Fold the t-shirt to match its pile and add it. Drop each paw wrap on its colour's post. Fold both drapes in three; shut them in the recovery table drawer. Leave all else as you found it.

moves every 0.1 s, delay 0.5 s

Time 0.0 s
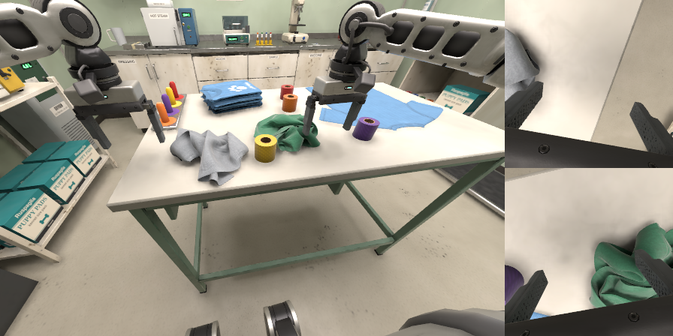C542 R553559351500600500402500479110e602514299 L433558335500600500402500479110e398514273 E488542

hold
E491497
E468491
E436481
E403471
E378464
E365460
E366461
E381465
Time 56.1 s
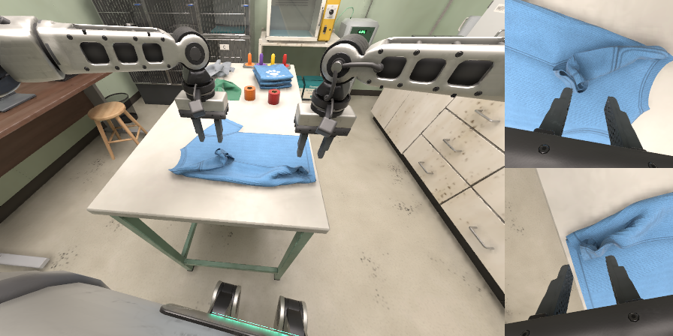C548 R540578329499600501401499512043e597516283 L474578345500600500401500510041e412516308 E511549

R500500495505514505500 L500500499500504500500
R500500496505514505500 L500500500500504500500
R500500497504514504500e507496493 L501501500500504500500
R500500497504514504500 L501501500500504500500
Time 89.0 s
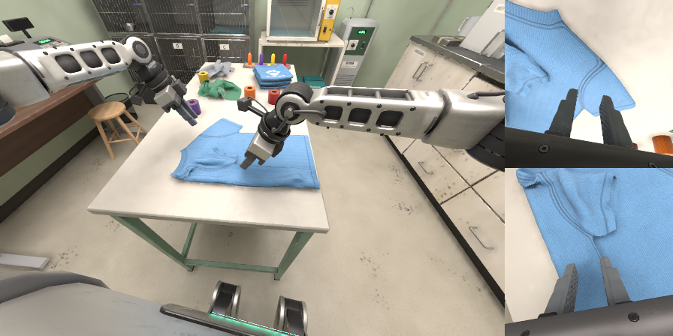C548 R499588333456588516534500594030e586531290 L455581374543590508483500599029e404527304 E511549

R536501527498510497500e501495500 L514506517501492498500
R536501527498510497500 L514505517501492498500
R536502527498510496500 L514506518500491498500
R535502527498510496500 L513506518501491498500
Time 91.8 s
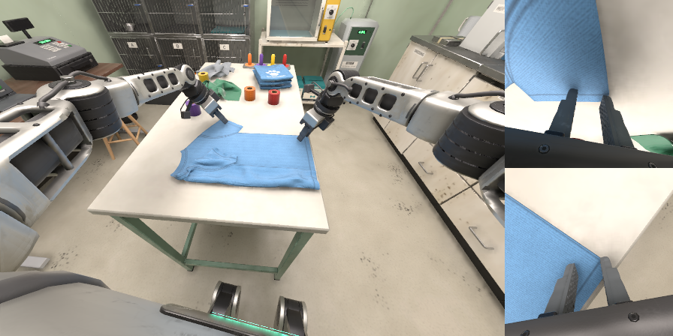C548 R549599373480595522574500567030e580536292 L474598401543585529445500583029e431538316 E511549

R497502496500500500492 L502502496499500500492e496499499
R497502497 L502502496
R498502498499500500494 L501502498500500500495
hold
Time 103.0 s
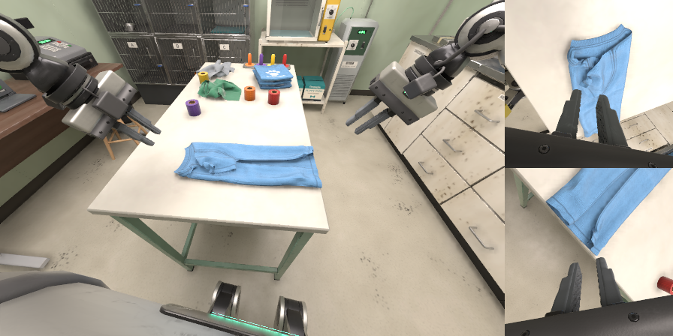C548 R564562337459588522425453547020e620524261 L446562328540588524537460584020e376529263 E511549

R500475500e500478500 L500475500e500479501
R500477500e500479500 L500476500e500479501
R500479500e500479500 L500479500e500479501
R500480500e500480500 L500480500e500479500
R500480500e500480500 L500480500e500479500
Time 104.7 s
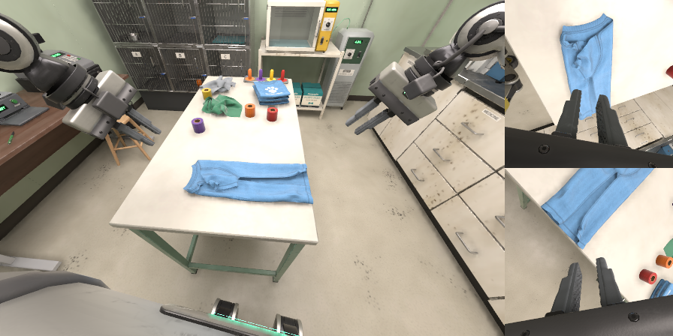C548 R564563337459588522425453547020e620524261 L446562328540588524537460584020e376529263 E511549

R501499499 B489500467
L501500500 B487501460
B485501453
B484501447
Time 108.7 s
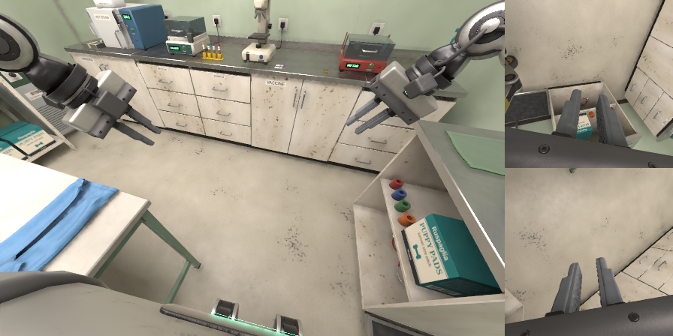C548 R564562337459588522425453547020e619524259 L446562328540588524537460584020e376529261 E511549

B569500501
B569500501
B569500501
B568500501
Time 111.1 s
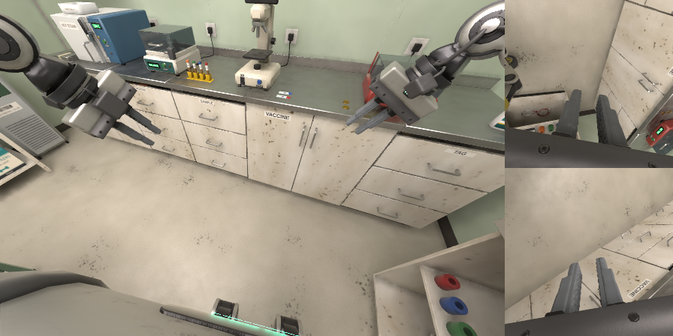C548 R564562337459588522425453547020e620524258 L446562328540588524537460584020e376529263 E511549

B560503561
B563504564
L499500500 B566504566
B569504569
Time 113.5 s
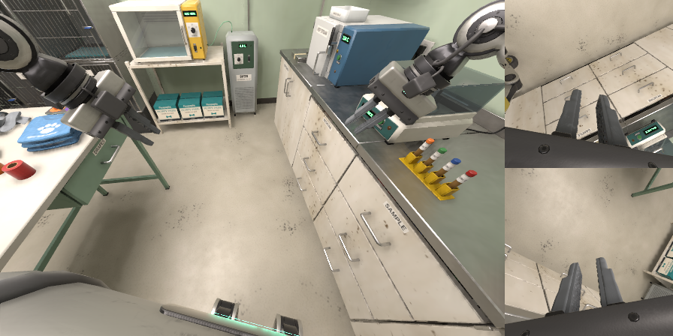C549 R564562337459588522425453547020e620524258 L446562328540588524537460584020e376529263 E511549

hold
hold
hold
hold
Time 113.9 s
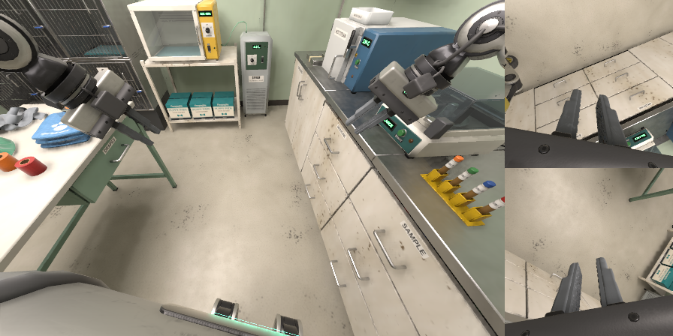C549 R564563337459588522425453547020e620524260 L446562328540588524537460584020e376529263 E511549

E507499
E529494
E561487
E593480
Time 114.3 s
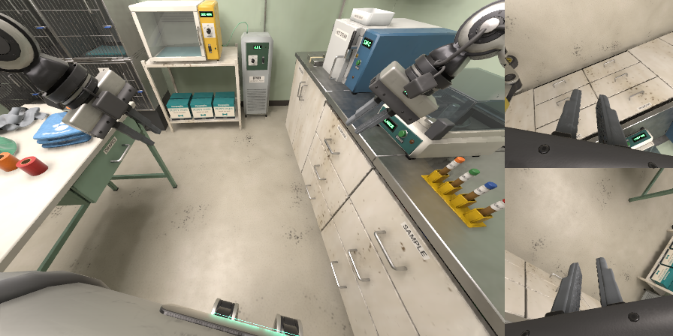C548 R564562337459588522425453547020e620524261 L446562328540588524537460584020e376529263 E511549

E613476
E615475
E599479
E567486
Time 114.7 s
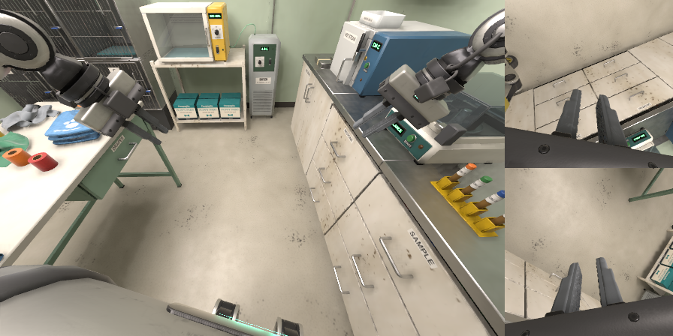C548 R571563333460588525428453552020e621524254 L453563331542588522542460582020e378529271 E515548

hold
hold
hold
hold
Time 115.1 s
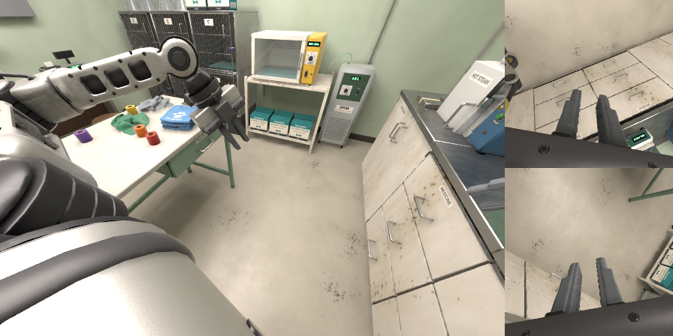C542 R609565290475588540459453578020e619526197 L503565341547588501574460554020e409531321 E542542

hold
hold
hold
E489501
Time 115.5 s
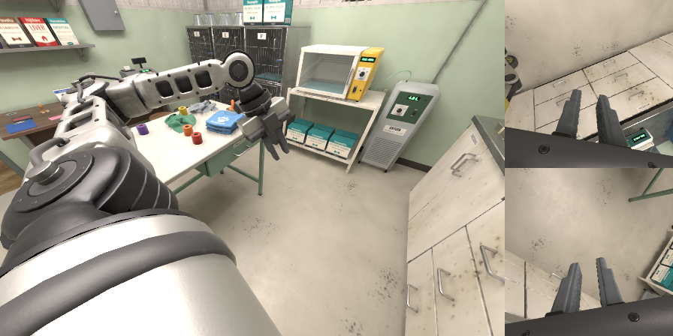C540 R618565271482588543473453584020e612527177 L522565339546588493582460541020e426532335 E551540

E464506
E430511
E398517
E376521
E368522
E376521
E399517
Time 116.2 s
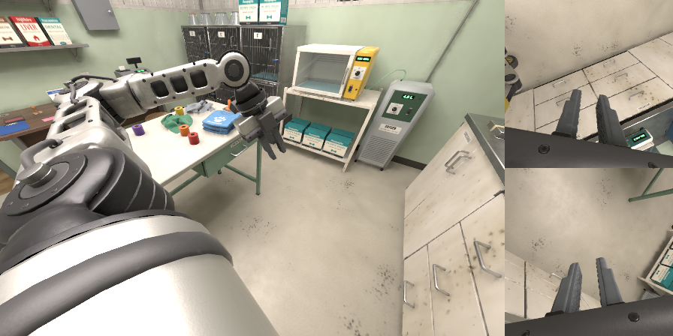C540 R616565276481588543469453583020e614527182 L517565340547588495580460545020e422532331 E549541

E433511
hold
hold
hold
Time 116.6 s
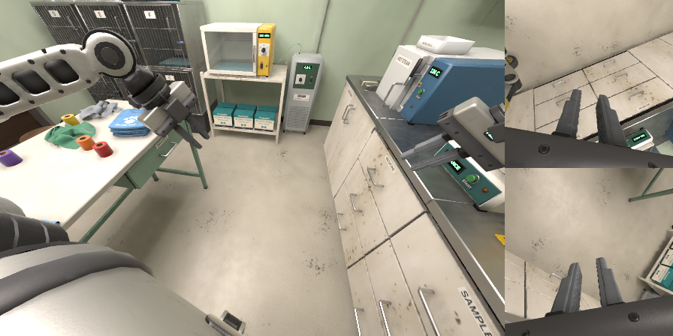C545 R582563324463588529434453559020e623525240 L464564335544588517550460577020e383530284 E521545

hold
hold
hold
hold
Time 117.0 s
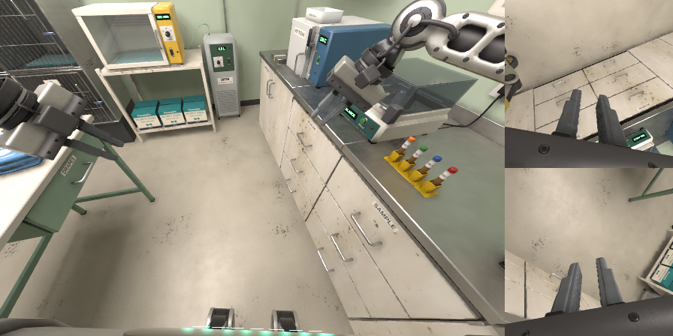C548 R544562347455588514418453533020e612524282 L429562316535588531521460589020e372529240 E501549

B500500502
B501500506
B503500512
B505500519
B507500525
B509500531
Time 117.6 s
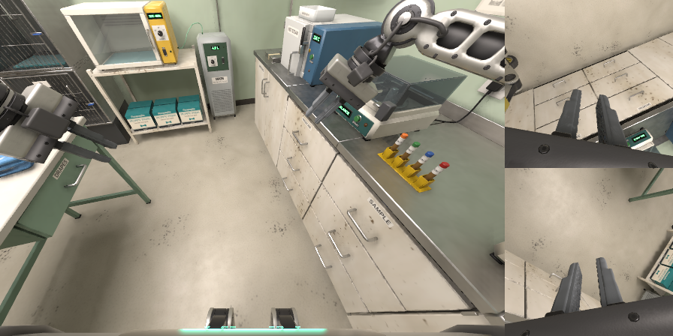C549 R542562347455588513417453532020e611524284 L428562315535588532519460590020e372529238 E500549

R499500500 B510500536
L499500500 B511501542
B512501547
B514501552
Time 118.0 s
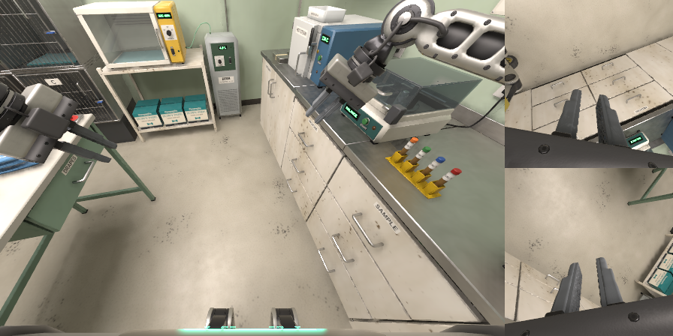C549 R542562347455588513417453531020e612524283 L428562315535588532519460590020e372529238 E500549

B515501556
R500500501 L500500500 B516501560
B517501565
R499500500 B518501569
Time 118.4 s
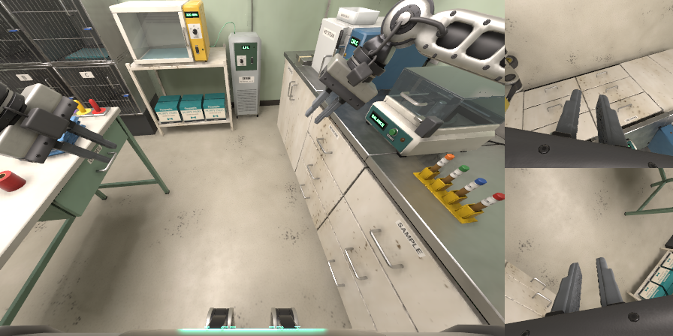C549 R542562347455588513417453531020e612524282 L428562315535588532519460590020e372529239 E500549

B519501572
B520501575
B521501578
B521502580
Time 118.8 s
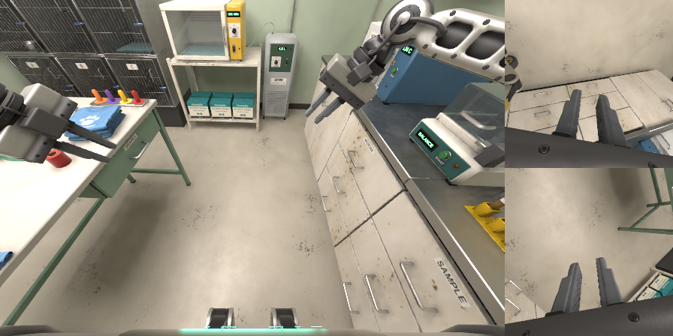C549 R542562347455588513417453532020e612524281 L428562315535588532519460590020e372529240 E500549

B522502582
L499501499 B522502583
B522501584
L500500500 B523502585
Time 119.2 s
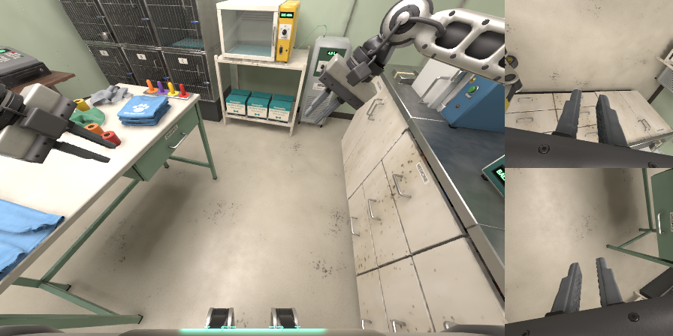C549 R541562347455588513417453531020e613524280 L428562315535588532519460590020e372529240 E500549

B523502585
B523502585
B522501584
B522502583
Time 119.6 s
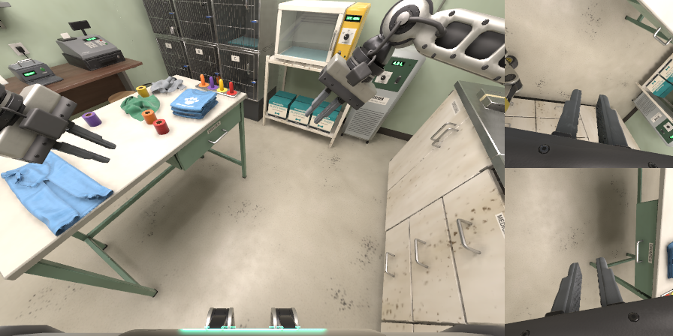C549 R541562347455588513417453532020e613524280 L428562315535588532519460590020e373529240 E500549

B521502581
B521502579
B520501577
B520501574
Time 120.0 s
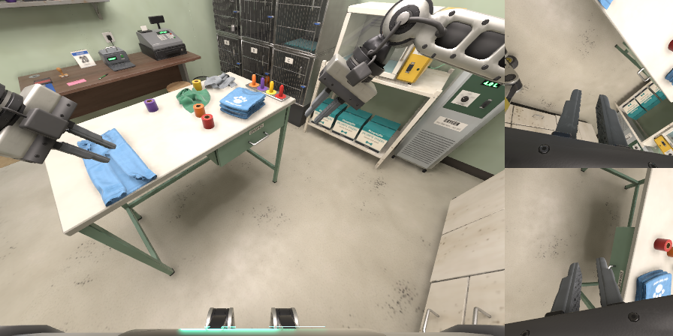C549 R541562347455588513417453532020e613524279 L428562315535588532519460590020e373529240 E500549

B519501571
B518501567
B517501563
B515501559
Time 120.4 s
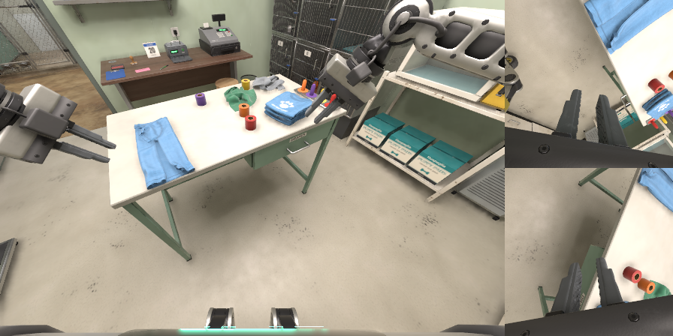C549 R542562347455588513417453532020e613524280 L428562315535588532519460590020e373529240 E500549

B514501555
B513501550
L501500500 B512500544
R501500500 B511500539
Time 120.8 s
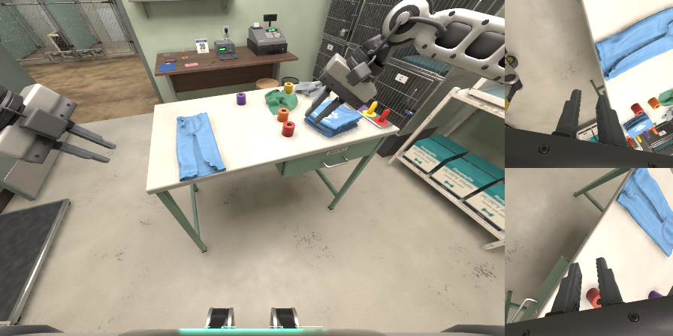C549 R542562347455588513417453532020e612524281 L428562315535588532519460590020e372529239 E500549

B509500534
B507500528
L500500500 B506500522
B505500516
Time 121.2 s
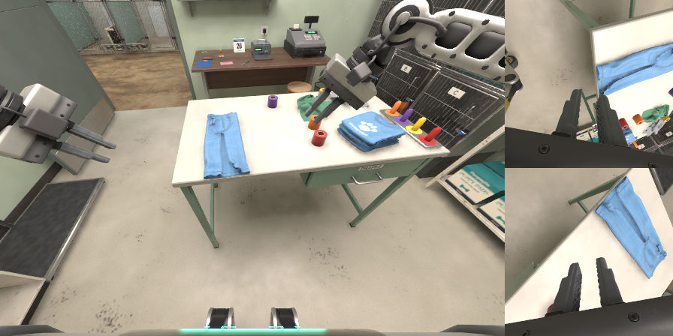C549 R542562347455588513417453532020e612524282 L428562315535588532519460590020e372529239 E500549

R501500500 L501500501 B503500510
hold
B508500501
B523500500
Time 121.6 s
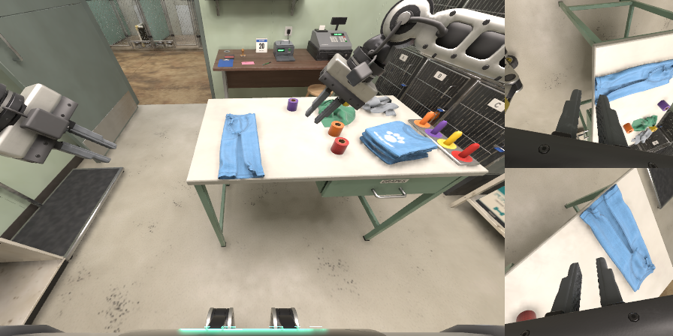C549 R542562347455588513417453532020e612524283 L428562315535588532519460590020e372529238 E500549

B538500500
B549500499
B551500499
B546500500
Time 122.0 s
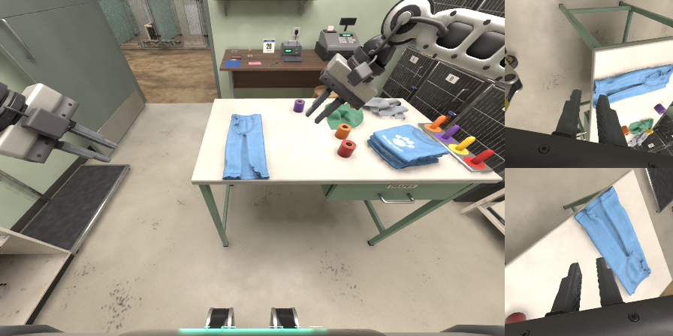C548 R542562347455588513417453531020e611524284 L428562315535588532519460590020e372529238 E500549

B535500500
R500499498 B519500500
hold
hold
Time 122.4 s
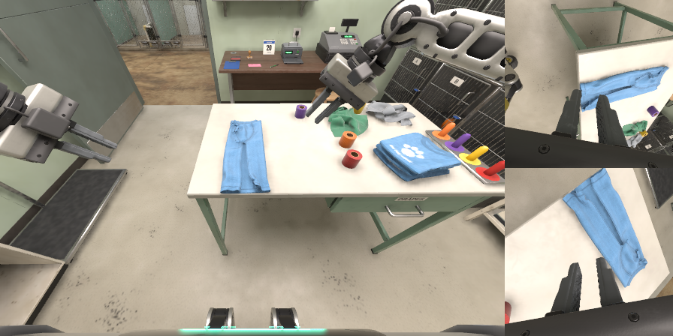C549 R542562347455588513417453532020e611524281 L428562315535588532519460590020e372529234 E500549

hold
hold
hold
hold
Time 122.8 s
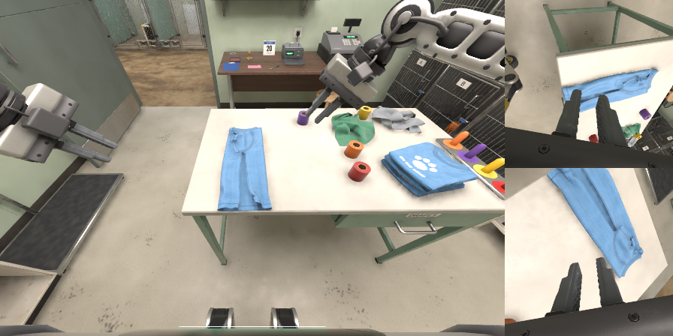C549 R542563347455588513417453532020e611524283 L428562315535588531519461590020e372529237 E500549

hold
R499500500
R495499499499501502500
R487497497498503506500
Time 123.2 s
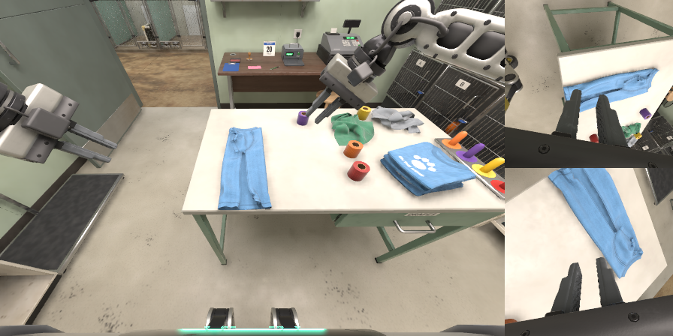C549 R542562347455588513417453532020e611524284 L428562315535588532519460590020e372529237 E500549

R479495495496505510500e500500500
R472492492493506514500e499499501
R466488490490508518500e499500501
R461485489487511522500e499501501
R458480488484513524500e498500502
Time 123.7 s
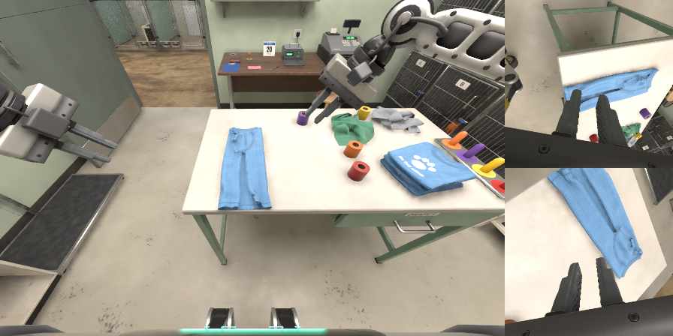C549 R541562347454588513418453532020e611524284 L428562315535588532519460590020e372529238 E500549

R457475488480515526500e499500501
R458471489475517528500e499500501
R461469492469519529500e498502502
R466468496465521529500e498502502
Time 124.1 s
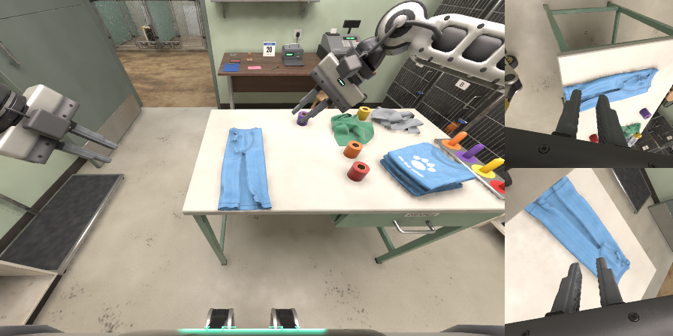C549 R529559344438578510433441545020e611525285 L428563315535588532519460590020e372529238 E500549

R472470502460522529500e499500501
R479475508456523528500e498501502
R486483513452525526500e498502502
R492494517450526525500e499501501
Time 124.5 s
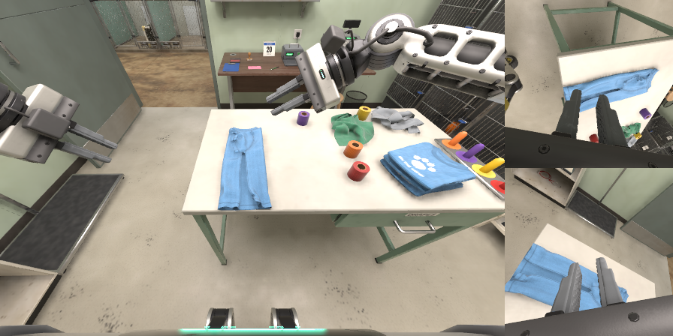C549 R511548339415552508471440575020e610524285 L428562315535588532519460590020e372529238 E500549

R498506520448526523500
R504519520447527520500
R509531516448527517500
R514543510449528514500
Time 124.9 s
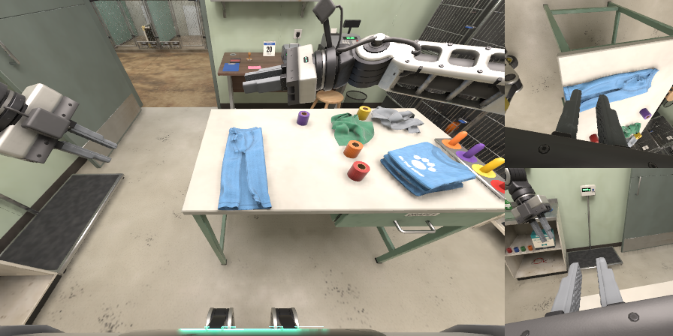C549 R498536340403518518517491598020e609524286 L428562315535588532519460590020e372529238 E500549

R517550502451528511500
R519554494454528507500
R521555486457527504500
R522553479461525501500
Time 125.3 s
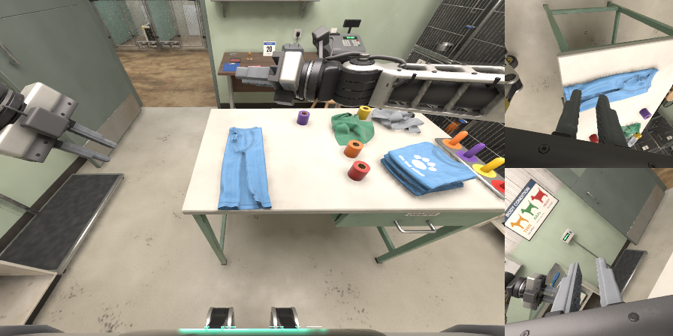C549 R497537347412511546540569560020e608524287 L428562315535588532519460590020e372529238 E500549

R523548474465523499500e499498501
R522541471470521497500e497496502
R520534472475518495500
R518527474480515495500
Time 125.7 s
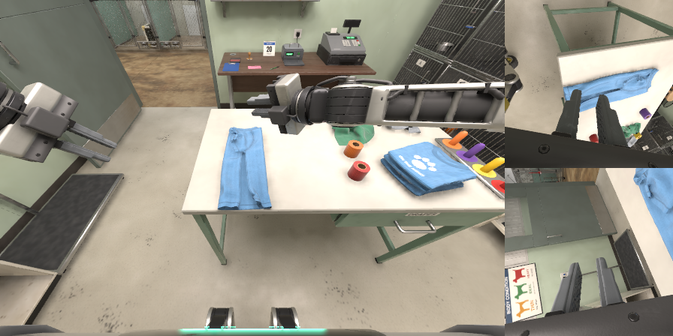C549 R504558349432538562534592480020e607525288 L428562315535588532519460590020e372529238 E500549

R515521478484512495500
R511514483489508496500
R506508490494505498500
R503503496497502499500
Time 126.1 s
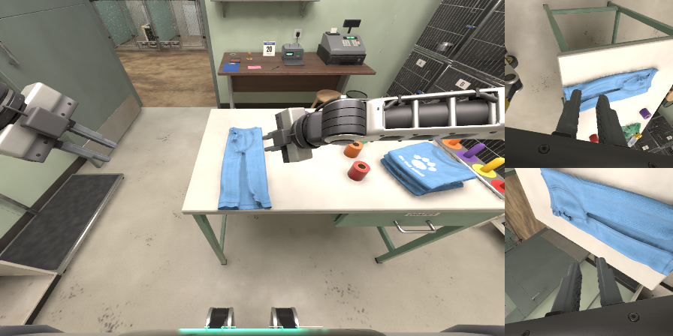C549 R513579338453570554516567427020e607525289 L428562315535588532519460590020e372529238 E500549

hold
hold
hold
R499500500502500500540 L507507506501499500540
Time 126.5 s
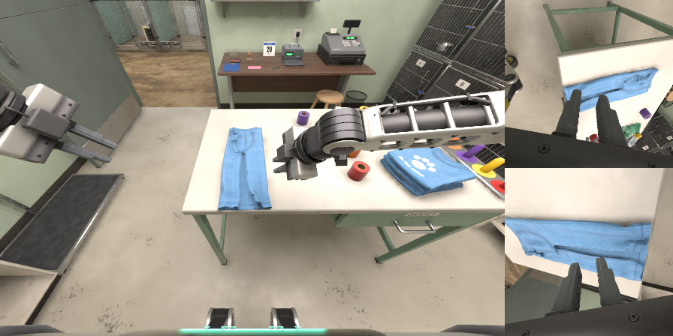C549 R520589328467585542505546411020e606525289 L428562315535588532519460590020e372529238 E500549

R498500500503500500540 L514514514503498500540
R497502499504500500535 L522522519504498499540
R497503499505500500500 L526527521505497499514
R497504498505500500500 L528528519506496499500
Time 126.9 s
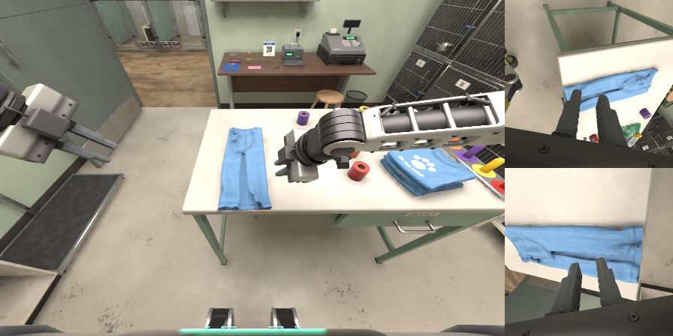C549 R521590327469586540504543410020e606525289 L428562315535588532519460590020e372529238 E500549

R496505497505500501500 L529528516507496499500
R495507496505500501500 L529529513507496499500
R496507497505500500500 L528529510506497499500
R496507496506500500500 L528528507506497499500
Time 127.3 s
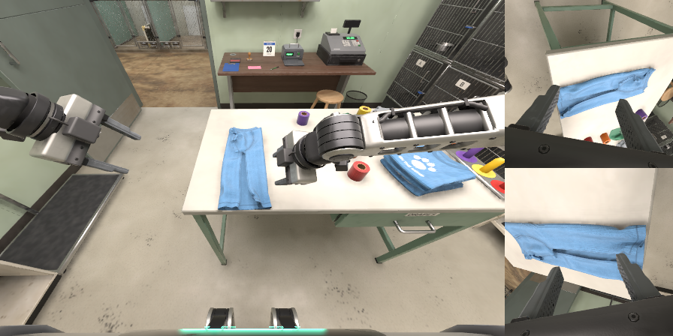C549 R520590327469584544504548412075e606526289 L435570321534586537516456588075e373528243 E500549

R496508495506500500500 L528528504506496500500
R495511495505500501500 L528527500506496500500
R494513495505500501500e494512504 L527528497506497499500e513514525
R495516493505500500500 L527528493506497499500e514519523
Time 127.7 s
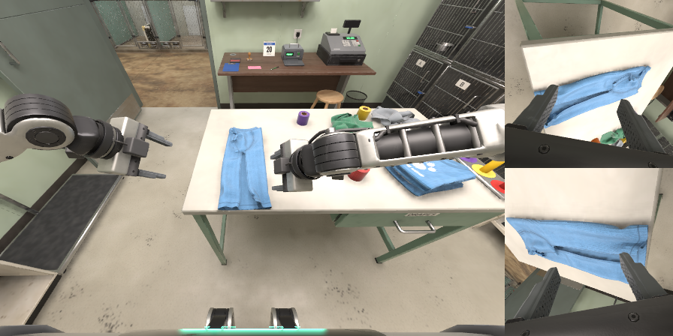C549 R518592325468580551503554416075e605529290 L448582328533582547511448585075e375530254 E500549

R495519491505500500500 L527526490506497499500
R494523490505500500500 L527526486506496499500
R494525490505500500500 L527527483506496499500
R494527489505500500500 L527527479506497499500
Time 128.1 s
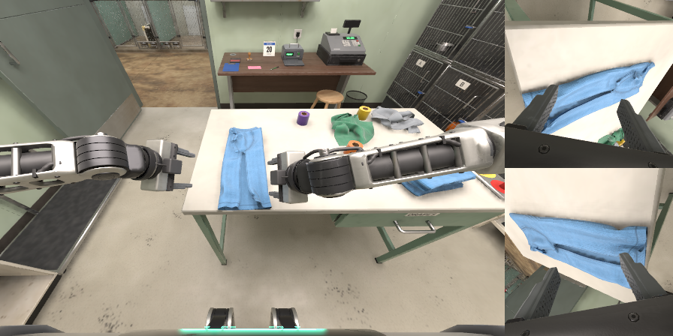C549 R516597323468575557503561421075e603535291 L460595329531578555506441580075e379535266 E500549

R495528488505500500500 L526525477505497499500
R495523490504500500500 L520520480504497500500
R497516494 L514514486503498500500
R498508497501500500500 L507507493
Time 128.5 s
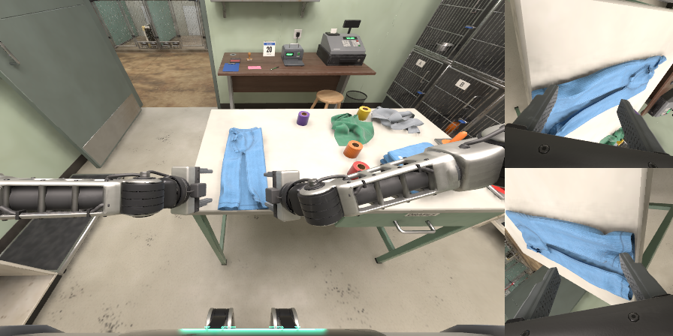C549 R513606320468571563503567426075e600543293 L472607324529572563501434575075e387545275 E500549

hold
L500500500
hold
R500501500 L500500500
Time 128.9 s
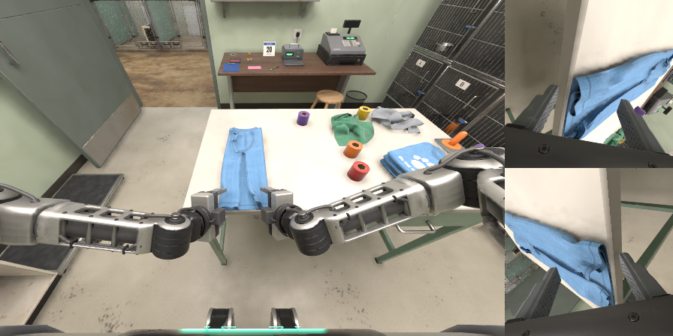C549 R511616315468567567503572430075e595555292 L482617315527567569498429570075e396561279 E500549

R500504500 L500503500
R500507500 L499508500
R500511501e498503500 L500512501e502503501
R500514501e497504500 L500514501e503503501
R500515501 L500514501e503505500
R500515500 L500515500e503506498
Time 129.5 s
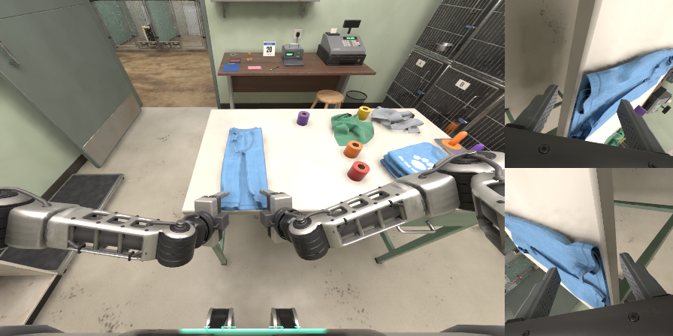C549 R511618315468566568503572431075e595557291 L483618313527567569497428570075e398564279 E500549

R500512500 L500512500
R500508500 L500508500
hold
L500502500500500500500
